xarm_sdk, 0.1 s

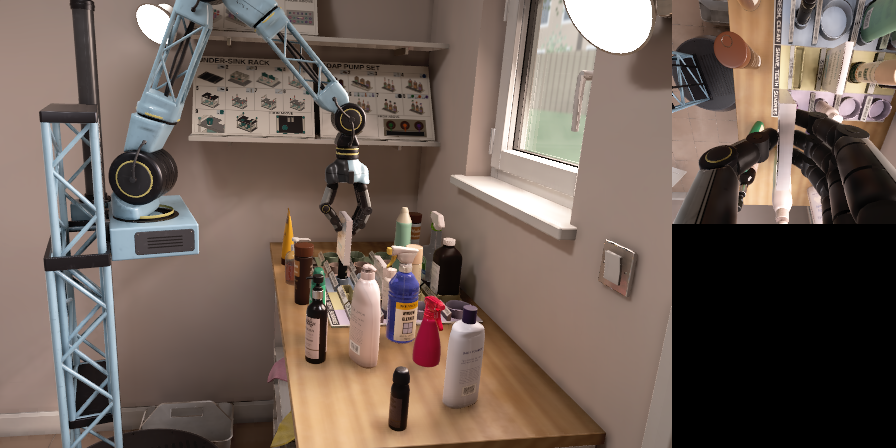R 553 -157 272, 2 -1 -100, 97 -23 2, 12, tips 0 -19 176, 30 16 178, 0 16 178, -30 16 178. Camera -28 -1454 644, 38 89 -25, 92 -38 4
arm.set_servo_cartesian([553.0, -156.8, 272.4, 178.9, 0.4, 77.0])
arm.set_gripper_position(66)
arm.move_thumb(0.0, -18.7, 175.6)
arm.move_index(30.3, 16.1, 178.0)
arm.move_middle(0.0, 16.5, 177.9)
arm.move_ring(-30.3, 16.1, 178.3)

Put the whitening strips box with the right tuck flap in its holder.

arm.set_servo_cartesian([578.4, -121.8, 239.3, 178.3, 0.1, 76.5])
arm.set_gripper_position(0)
arm.move_thumb(0.0, -8.6, 172.3)
arm.move_index(30.3, 10.9, 175.9)
arm.move_middle(0.0, 12.2, 176.5)
arm.move_ring(-30.3, 10.6, 176.4)
